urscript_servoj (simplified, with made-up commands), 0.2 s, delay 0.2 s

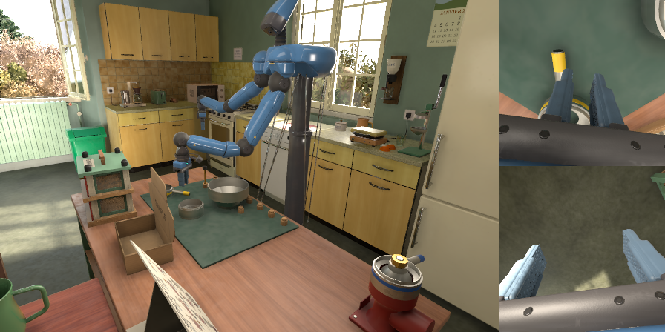R joints 51 50 50 0 -100 -51, 469 -698 954, 0 0 -100, 0 100 0, 94. L joints 9 23 84 2 -107 -37, 568 285 883, 2 -3 -100, 48 88 -2, 24. Torso joints 702. Base. Camera 452 1654 1453, -15 -93 -34, -99 15 2
right: servoj([0.8916, 0.8671, 0.8736, -0.0007, -1.7407, -0.8918])
right: rq_move(0)
left: servoj([0.1565, 0.4042, 1.4685, 0.0377, -1.8622, -0.6477])
left: rq_move(191)
set_torso([0.702])
set_base([0.000, 0.000, 0.0000])

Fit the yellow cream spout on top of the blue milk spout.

left: servoj([0.0026, 0.5705, 1.1329, 0.0394, -1.7263, -0.7248])
set_base([0.000, 0.000, -0.0002])
